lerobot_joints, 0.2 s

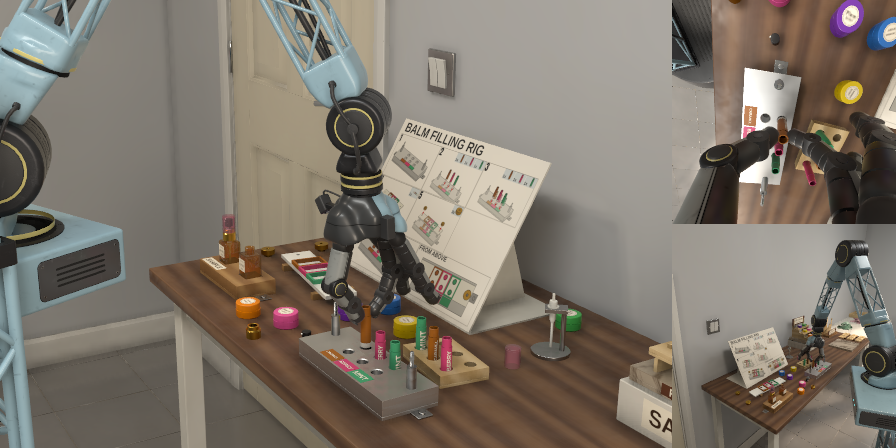R joints 42 25 -11 127 14 27 -47, 389 -393 896, 5 -1 -100, 96 -28 5, 8, tips 0 -18 176, 30 94 176, 0 13 177, -30 102 174. Torso joints 481. Base. Camera -731 -1222 1452, 75 59 -30, 62 -79 0
{"j1.pos": 41.6, "j2.pos": 24.7, "j3.pos": -10.7, "j4.pos": 127.4, "j5.pos": 13.7, "j6.pos": 26.6, "j7.pos": -47.3, "grip.pos": 6, "thumb_x.pos": 0.0, "thumb_y.pos": -18.4, "thumb_z.pos": 175.5, "index_x.pos": 30.3, "index_y.pos": 93.9, "index_z.pos": 176.0, "middle_x.pos": 0.0, "middle_y.pos": 13.4, "middle_z.pos": 177.4, "ring_x.pos": -30.3, "ring_y.pos": 101.7, "ring_z.pos": 174.1, "t1.pos": 481.3, "forward.pos": 0.0, "left.pos": 0.0, "turn_left.pos": 0.0}

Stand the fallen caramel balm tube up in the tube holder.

{"j1.pos": 42.0, "j2.pos": 25.4, "j3.pos": -10.2, "j4.pos": 127.5, "j5.pos": 14.0, "j6.pos": 25.7, "j7.pos": -47.7, "grip.pos": 0, "thumb_x.pos": 0.0, "thumb_y.pos": -9.7, "thumb_z.pos": 172.5, "index_x.pos": 30.3, "index_y.pos": 94.0, "index_z.pos": 175.9, "middle_x.pos": 0.0, "middle_y.pos": 0.6, "middle_z.pos": 172.1, "ring_x.pos": -30.3, "ring_y.pos": 107.7, "ring_z.pos": 169.7, "t1.pos": 481.3, "forward.pos": 0.0, "left.pos": 0.0, "turn_left.pos": 0.0}
